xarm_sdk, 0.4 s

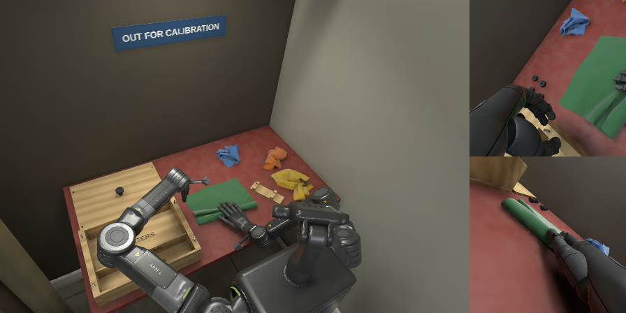R 456 -90 810, 44 6 -90, 89 12 44, 30, tips 56 103 75, 27 144 96, 4 153 102, -17 144 97, -40 124 83. L 547 90 1023, -8 3 -100, -90 42 8, 24, tips 15 -27 124, 24 -67 125, 7 -67 125, -10 -40 66, -21 -39 59. Base. Camera -194 369 2026, 60 -40 -69, -49 -87 9
right.set_servo_cartesian([455.7, -90.4, 810.3, 153.9, -0.1, 98.0])
right.set_gripper_position(269)
right.move_thumb(55.8, 103.4, 74.8)
right.move_index(26.5, 144.2, 96.2)
right.move_middle(4.5, 153.4, 102.2)
right.move_ring(-17.5, 144.5, 97.3)
right.move_little(-40.3, 124.4, 83.0)
left.set_servo_cartesian([546.8, 90.3, 1023.3, 175.3, -0.2, -115.0])
left.set_gripper_position(217)
left.move_thumb(14.9, -27.2, 124.2)
left.move_index(23.8, -66.6, 125.1)
left.move_middle(6.5, -66.7, 125.0)
left.move_ring(-9.8, -40.2, 66.2)
left.move_little(-21.0, -38.9, 59.4)
base.move(0.0, 0.0, 0.0)

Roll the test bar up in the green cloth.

right.set_servo_cartesian([471.5, -91.2, 807.1, 154.3, -0.3, 97.9])
right.set_gripper_position(271)
right.move_thumb(55.5, 103.5, 74.5)
right.move_index(26.4, 143.4, 96.3)
right.move_ring(-17.4, 144.4, 97.4)
right.move_little(-40.0, 123.0, 84.1)
left.set_servo_cartesian([547.1, 90.2, 1023.1, 175.2, -0.2, -115.0])
left.set_gripper_position(216)
left.move_thumb(14.7, -26.8, 124.4)
left.move_index(23.7, -66.5, 125.1)
left.move_middle(6.5, -67.3, 125.3)
left.move_ring(-9.9, -40.4, 65.4)
left.move_little(-20.8, -39.0, 59.6)
